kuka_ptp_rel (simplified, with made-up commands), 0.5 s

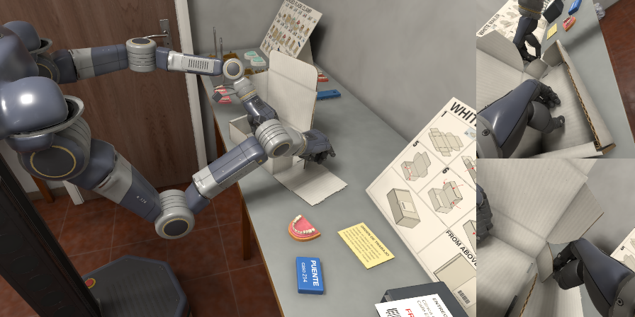R joints 13 37 2 82 18 -66 -14, 658 -279 48, 33 11 -94, 94 0 33, 0, tips 11 44 119, 22 46 124, 4 51 126, -12 51 122, -28 88 110. L joints 1 83 -93 40 116 -52 -55, 621 -86 19, 10 -3 -99, -16 99 -4, 25, tips 15 -26 125, 21 -66 126, 4 -66 125, -12 -67 122, -28 -69 109. Torso joints 533. Base. Camera 123 -757 598, 40 67 -62, 84 -54 -3

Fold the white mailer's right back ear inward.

R: PTP_REL {A1 -6.96, A2 -5.90, A3 -2.22, A4 5.64, A5 -7.14, A6 7.46, A7 8.07}
R: SET_thumb({thumb_x 6.8, thumb_y 33.2, thumb_z -16.2})
R: SET_index({index_x -3.0, index_y -17.8, index_z -8.9})
R: SET_middle({middle_x 0.4, middle_y -9.2, middle_z -4.8})
R: SET_ring({ring_x -0.3, ring_y 0.5, ring_z -0.1})
R: SET_little({little_x 0.8, little_y -1.6, little_z 0.8})
L: PTP_REL {A1 -0.16, A2 -0.02, A3 0.02, A4 -0.24, A5 0.03, A6 -0.06, A7 -0.08}
L: SET_thumb({thumb_x 0.2, thumb_y -0.9, thumb_z -0.1})
SET_base({forward 0.0, left 0.0, turn_left 0.05})
